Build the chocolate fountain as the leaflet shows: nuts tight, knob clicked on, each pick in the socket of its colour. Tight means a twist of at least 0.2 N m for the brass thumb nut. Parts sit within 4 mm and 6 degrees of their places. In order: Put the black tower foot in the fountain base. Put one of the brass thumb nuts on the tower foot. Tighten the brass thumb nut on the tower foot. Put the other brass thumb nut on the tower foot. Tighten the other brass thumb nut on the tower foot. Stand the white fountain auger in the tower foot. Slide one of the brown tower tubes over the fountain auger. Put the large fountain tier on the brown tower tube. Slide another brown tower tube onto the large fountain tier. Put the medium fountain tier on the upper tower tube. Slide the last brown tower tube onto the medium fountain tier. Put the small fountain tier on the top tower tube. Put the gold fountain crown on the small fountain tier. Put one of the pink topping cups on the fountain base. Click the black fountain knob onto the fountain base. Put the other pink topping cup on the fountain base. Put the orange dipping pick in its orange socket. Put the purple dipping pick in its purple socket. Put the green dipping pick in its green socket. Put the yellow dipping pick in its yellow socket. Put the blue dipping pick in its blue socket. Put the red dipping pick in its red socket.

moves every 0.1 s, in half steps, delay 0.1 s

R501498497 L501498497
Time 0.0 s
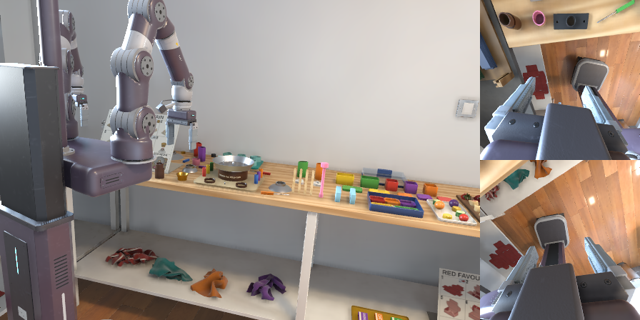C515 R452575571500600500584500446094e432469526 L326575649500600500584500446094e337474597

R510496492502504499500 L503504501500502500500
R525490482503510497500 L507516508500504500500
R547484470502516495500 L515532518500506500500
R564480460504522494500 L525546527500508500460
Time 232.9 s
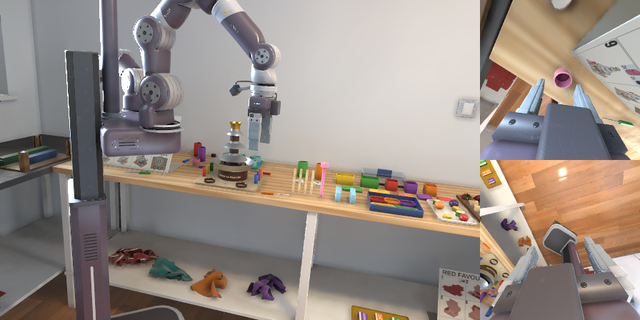C515 R516553491501600500464500407094e465455511 L321621689501600499597500524059e352511657

hold
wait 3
L506498498
hold
hold
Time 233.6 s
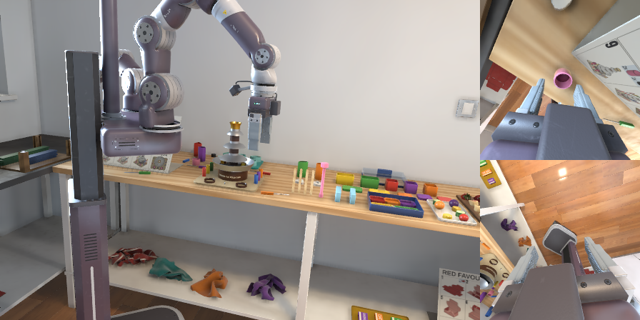C515 R516553491501600500464500407094e465455511 L321621690500600500597500524059e352511657

hold
L504510502502498500500
L506522506
L506532506
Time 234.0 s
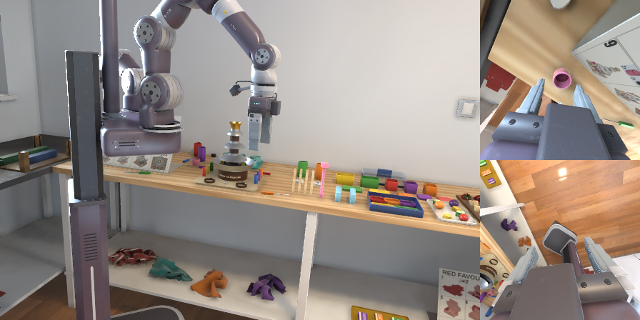C515 R516553491501600500464500407094e465455511 L321621690500600500597500524059e352512657

L504534504
L502528500
L502518498
L502508498
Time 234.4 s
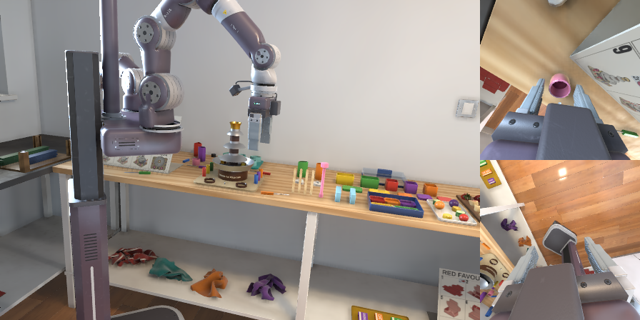C515 R516553491501600500464500407094e465455511 L322629691500600500597500525059e352518659

L502502498
hold
L502498498500500500478
hold
hold
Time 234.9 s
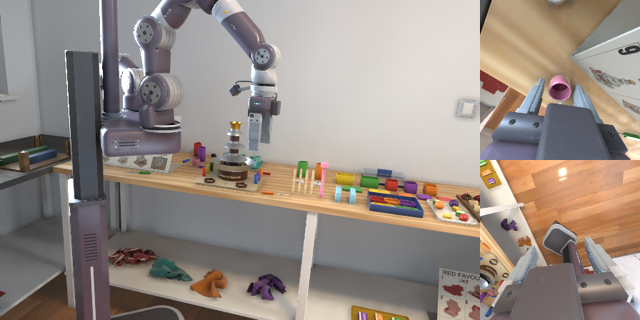C515 R516553491501600500464500407094e465455511 L322630691500600500597500525059e351519659

hold
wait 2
L500486500
L502474498
L508468496500502502500
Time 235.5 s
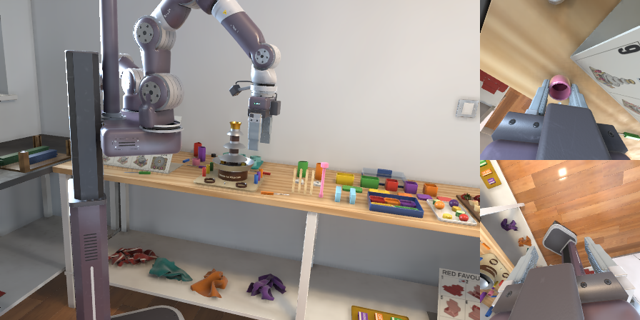C515 R516553491501600500464500407094e465455511 L322630691500600500597500525041e351519659

L520468494500504500500
L548472487500512500500
L579476478500520500500
L601482470500526500500
